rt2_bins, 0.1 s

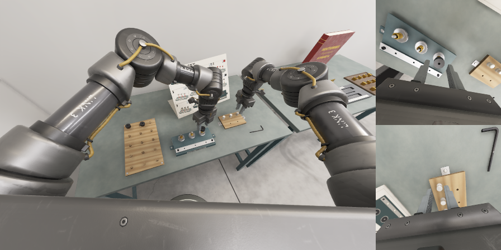R 677 -308 57, 0 0 -100, -94 -33 0, 29. L 514 -66 101, 0 0 -100, 62 -79 0, 43. Base. Camera 124 2 645, 59 2 -81, 3 -100 0

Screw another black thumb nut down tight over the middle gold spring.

0 128 128 128 128 128 128 188 130 139 134 130 127 171 156 128 128 128
